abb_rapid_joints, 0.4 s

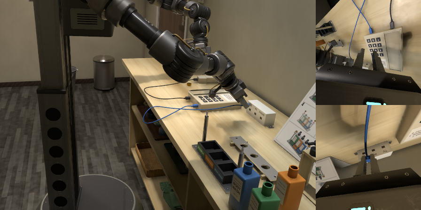R joints 53 26 -74 78 -29 -41 96, 680 -140 88, 63 19 -75, -17 98 11, 13. L joints 72 27 -88 93 -56 -4 131, 535 62 164, 5 -50 -86, 33 82 -46, 24. Torso joints 838. Base. Camera 185 -1371 615, 10 91 -40, 100 -8 5
T_ROB_R: MoveAbsJ [53.0,25.7,-74.4,78.0,-29.2,-40.9,95.9], vmax, fine, tool0;
T_ROB_R: g_MoveTo 12.8;
T_ROB_L: MoveAbsJ [72.4,27.4,-87.8,92.9,-56.3,-4.0,130.7], vmax, fine, tool0;
T_ROB_L: g_MoveTo 23.8;
Set_torso [838.3];
Set_base [0.0,0.0,0.0];

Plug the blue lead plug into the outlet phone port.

T_ROB_R: MoveAbsJ [56.2,23.9,-74.9,71.2,-34.4,-39.9,92.6], vmax, fine, tool0;
T_ROB_R: g_MoveTo 0.0;
